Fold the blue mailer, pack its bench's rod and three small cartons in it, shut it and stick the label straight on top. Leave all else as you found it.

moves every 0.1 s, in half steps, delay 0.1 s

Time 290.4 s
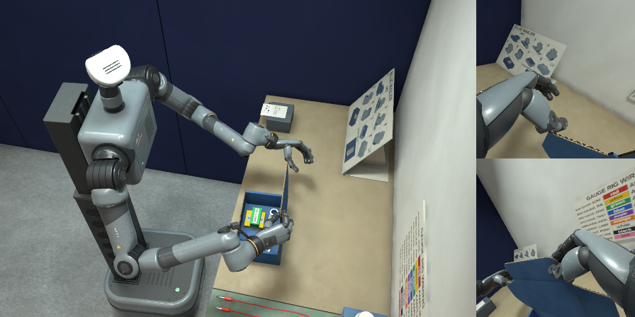C550 R526827463528535589593467484000t517537623i524553625m506550623r487548621e404843433 L551852534546562436419500441051t517487623i527420625m506419624r484419621e442842606

R482514502492500462500 L450502502500482500500t500502501e462522492
R484518504492500462500i498479491 L448502496500480500500e464522486
R486520504492500462500 L452500488500484500500
R488524502492498462500t499521491i498477490m500497499 L458500480500488500500t499503500
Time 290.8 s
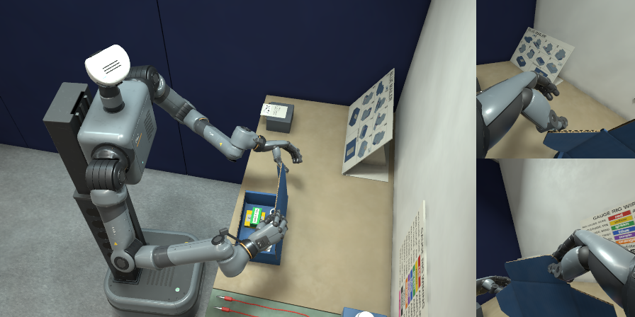C550 R522828464538530587580441486000t519538623i524554626m506549623r487548621e400848441 L541852535554562442427500432050t517486624i527420625m506419624r484419621e434846605

R490528502494498462500 L466502472
R492530502494500462500t497520491i498479491 L476502466500498500500
R494534502492500464500t500521491m500496498 L484504464t499504499
R496536502492500464500e514504520 L492502468
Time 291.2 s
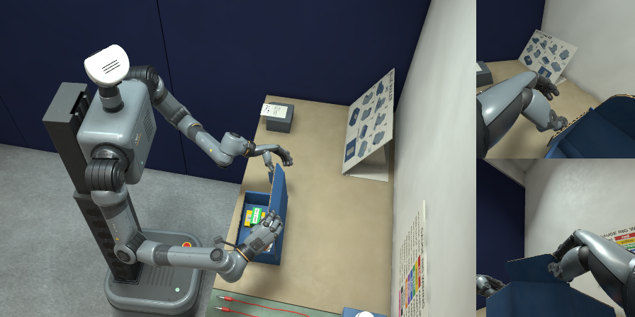C550 R518829464545522587560421489000t521540622i524555626m506549624r487548621e401851451 L533852530557561445431500428050t517486624i527420625m506419624r484419621e430849600

R498536502492500462500e516500506 L500492484t499506499
R500534502492500462500e518496498 L508478504t499507500
R500534500492500464500i498478491m500493496r500495498e522494496 L514464522t500507500
R500534502492500464500e530494502 L516452530e516488516
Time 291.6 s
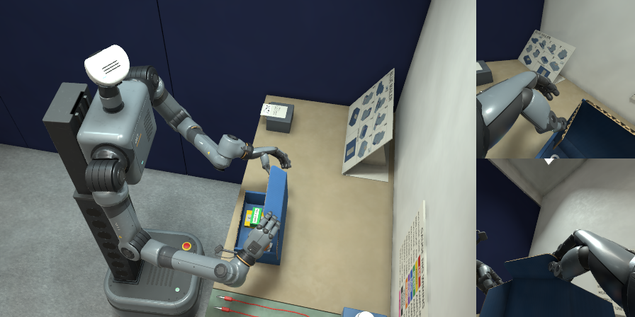C550 R517834465551511585531405494000t521542622i524556626m506553625r487550622e406851453 L532849528557561445431500428052t515488623i527420625m506419624r484419621e431849599

R500534502492500464500e536492500 L512438522t501504500e524488510
R502534500492500466500i498480492m500491496r501492496e536488488 L508430506502502502500t502502500e532488498
R506534500492500466500e542484486 L504436486514514502500t501498501
R506532500494498468500 L502450468526526504500t501496500
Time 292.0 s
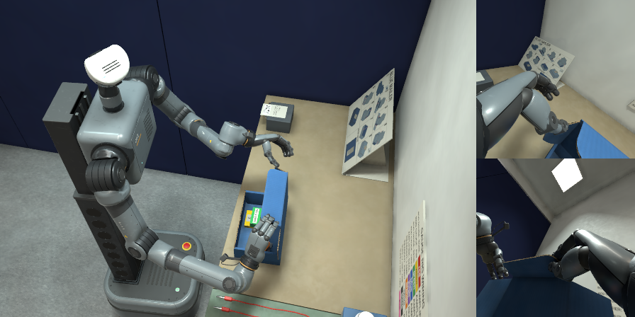C550 R516837465553502585507400498000t520541622i524555626m506554625r487551623e411850452 L533837532556562445430500428056t516492623i527420625m506419624r484419621e436847600

R504524500496498482500 L502466458532534506500t500496500
L502480454536538508500
L500486452538540508500
L498486450538540508500
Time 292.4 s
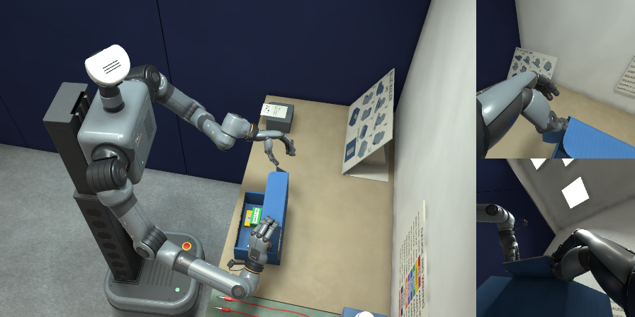C550 R516839464553495585489401501000t520541622i524555626m506554625r487552623e417848451 L533829524541575449415511448052t517488623i527420625m506419624r484419621e447841600

L498486450538540508500
Rt501519491i499482493r501489495 L500490450536540506500
L500494448536540506500e554452480
L500498444538540508500e554448472
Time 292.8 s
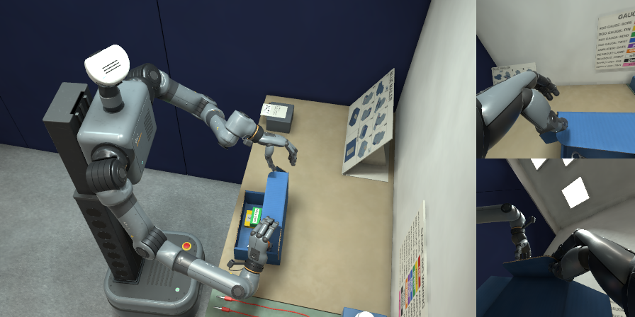C550 R516839464553496585489401501000t520541622i524554626m506554625r487552623e417848451 L531827514523590463403516480052t517488623i527420625m506419624r484419621e459832596

L500504440538540508500e548450464
L498510438536540508500
L498518442534536506500
L498526448530532506500
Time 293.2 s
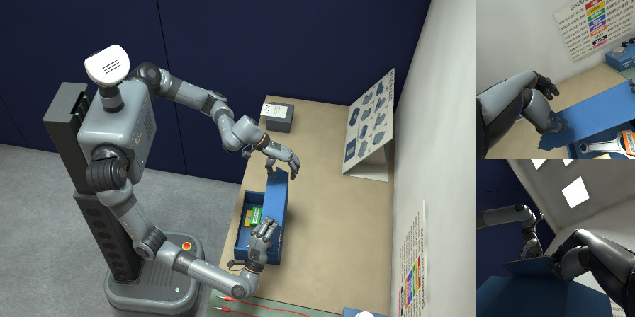C550 R516839465553496585490401501000t520540622i524554626m506553625r487552623e417848451 L530828502509598485402511514052t517488623i527420625m506419624r484419621e470822589

L500538468518522504500
L502544486
Rt502520491i499484493m500491495r501489494 L504532498500502500500
hold
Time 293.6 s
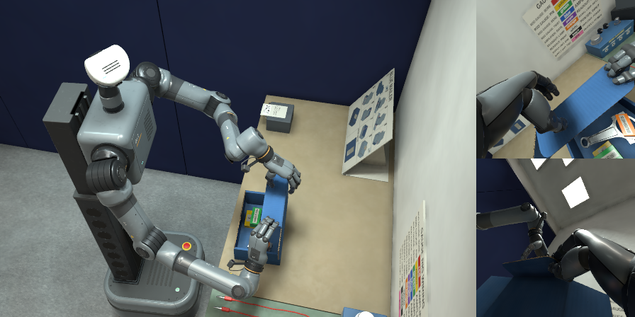C550 R516839465553496585490401501000t520540622i524554626m506553625r487552623e417848451 L529835495505600498405505531052t517488623i527420625m506419624r484419621e472818583

hold
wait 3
L504504500
L506504500
hold
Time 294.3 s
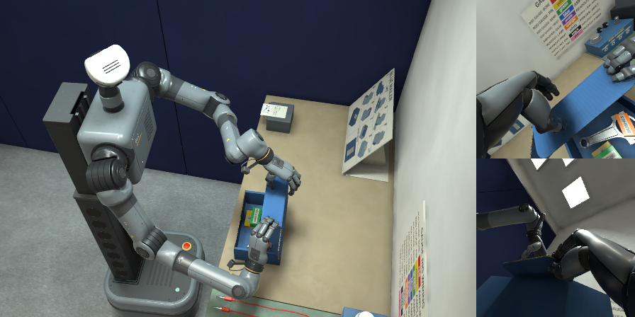C550 R516839465553496585489401502000t520540622i524554626m506553625r487552622e417847451 L529836495505600498405506531052t517488623i527420625m506419624r484419621e472819584

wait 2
Rt501511496i499492497m500495498r500494497
R502512498t500501500i500499500m500499500r500499500
R502512496t500499500i500501500m500501500r500501500 Lt499499501
R502512492t500498500i500501500m500501500r500501500
